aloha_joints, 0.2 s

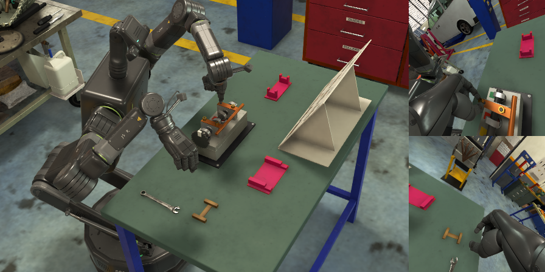R joints 156 72 -103 118 86 -105 68, 424 -368 1052, 0 0 -100, 87 -49 0, 10, tips 15 29 125, 15 65 126, 6 44 74, -10 40 66, -21 39 59. L joints 150 -4 -123 77 143 -114 173, 433 37 1004, 0 1 -100, 42 -91 -1, 2, tips 15 -35 123, 16 -57 124, 7 -46 62, -10 -43 56, -22 -41 51. Torso joints 151. Camera 797 -1372 2119, -22 71 -67, 97 23 -7
[2.624, -0.064, -2.152, 1.346, 2.488, -1.984, 3.018, 0.02, 0.015, -0.035, 0.123, 0.016, -0.057, 0.124, 0.007, -0.046, 0.062, -0.010, -0.043, 0.056, -0.022, -0.041, 0.051, 2.717, 1.261, -1.796, 2.064, 1.500, -1.830, 1.185, 0.11, 0.015, 0.029, 0.125, 0.015, 0.065, 0.126, 0.006, 0.044, 0.074, -0.010, 0.040, 0.066, -0.021, 0.039, 0.059, 0.151]

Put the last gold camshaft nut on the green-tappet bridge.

[2.620, -0.065, -2.152, 1.351, 2.487, -1.977, 3.023, 0.00, 0.016, -0.042, 0.121, 0.017, -0.050, 0.121, 0.007, -0.046, 0.062, -0.010, -0.044, 0.056, -0.021, -0.041, 0.052, 2.717, 1.261, -1.796, 2.064, 1.500, -1.830, 1.185, 0.11, 0.015, 0.028, 0.124, 0.015, 0.065, 0.125, 0.006, 0.044, 0.074, -0.010, 0.040, 0.065, -0.021, 0.040, 0.059, 0.151]
